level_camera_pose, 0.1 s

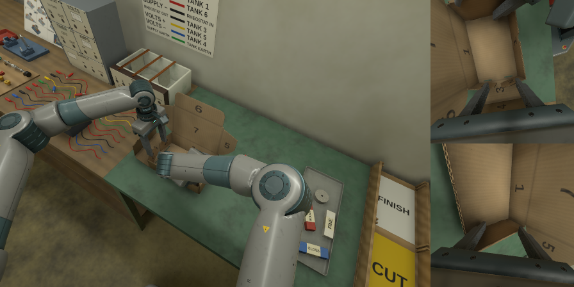R 41 769 445, 46 78 42, 47 -62 63, 92. L -162 743 529, 8 100 -5, -50 -1 -86, 75. Base. Camera 1687, 8 80 60, 100 -10 0
R510692361546578542547438563092 L459686382508600495450499414075 B500500500

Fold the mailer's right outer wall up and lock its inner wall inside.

R512695360540583539546445570086 L460688383508600495450500413076
